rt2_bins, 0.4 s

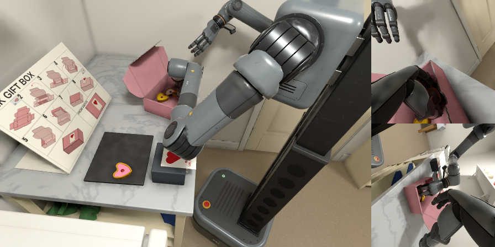R 496 -206 190, 64 22 -74, -34 94 -1, 83, tips 16 -3 124, 28 97 125, 6 97 125, -17 97 121. L 457 -18 41, 13 4 -99, -28 96 0, 45, tips 16 -14 123, 26 -71 125, 6 -78 124, -13 -42 60. Base. Camera 33 660 646, 35 -61 -71, -84 -55 6

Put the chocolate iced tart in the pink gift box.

0 128 128 128 128 128 128 34 128 128 128 128 128 128 128 128 128 128 128 128 128 128 117 128 128 128 175 128 128 128 128 128 128 128 128 128 128 128 128 128 128 128
